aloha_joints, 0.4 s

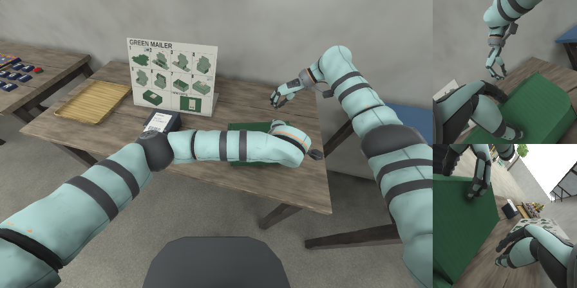R joints 69 41 -29 47 127 -105 -47, 628 -242 928, 9 7 -99, 2 100 7, 5, tips 9 30 106, 21 46 104, 1 50 108. L joints 79 0 -68 87 51 -109 126, 464 -200 927, 21 -18 -96, -97 8 -23, 59, tips 13 -3 104, 17 -76 106, 4 -75 105. Torso joints 229. Base. Head 0 46. Camera 146 -3 1343, 58 0 -81, 0 -100 0
[1.387, 0.007, -1.183, 1.514, 0.885, -1.896, 2.197, 0.74, 0.013, -0.003, 0.104, 0.017, -0.076, 0.106, 0.004, -0.075, 0.105, 1.200, 0.723, -0.506, 0.823, 2.223, -1.831, -0.821, 0.06, 0.009, 0.030, 0.106, 0.021, 0.046, 0.104, 0.001, 0.050, 0.108, 0.229, 0.000, 0.000, 0.000, -0.001, 0.804]

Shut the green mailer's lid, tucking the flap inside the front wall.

[1.387, 0.005, -1.186, 1.510, 0.881, -1.894, 2.197, 0.72, 0.013, -0.005, 0.105, 0.017, -0.075, 0.105, 0.003, -0.074, 0.105, 1.160, 0.600, -0.526, 0.797, 2.092, -1.685, -0.900, 0.90, 0.011, -0.003, 0.105, 0.019, 0.080, 0.104, 0.002, 0.082, 0.106, 0.229, 0.000, 0.000, 0.000, 0.000, 0.803]
